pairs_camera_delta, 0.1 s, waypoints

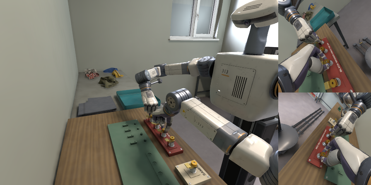R 72 127 802, 0 94 35, 35 33 -88, 5, tips 13 32 124, 16 60 125, 7 45 63, -10 42 56, -22 42 51. L 118 172 678, -1 94 34, 36 33 -88, 5, tips 18 -33 124, 17 -61 125, 7 -45 63, -10 -42 56, -22 -42 51. Base. Camera 457, 0 -94 -35

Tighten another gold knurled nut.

R: position x=+0 y=+0 z=+0 rotation rx=+0.0 ry=-0.7 rz=-0.1 grip=-5 thumb thumb_x=+6 thumb_y=+18 thumb_z=-6 index index_x=+2 index_y=-17 index_z=-7 middle middle_x=+0 middle_y=+0 middle_z=+0 ring ring_x=+0 ring_y=+2 ring_z=-1 little little_x=+0 little_y=+1 little_z=-1 | L: position x=+1 y=+0 z=+0 rotation rx=+0.0 ry=-0.2 rz=-0.1 grip=-5 thumb thumb_x=-3 thumb_y=-18 thumb_z=-7 index index_x=+2 index_y=+19 index_z=-7 middle middle_x=+0 middle_y=+0 middle_z=+0 ring ring_x=+0 ring_y=+1 ring_z=+1 little little_x=+0 little_y=+0 little_z=+0
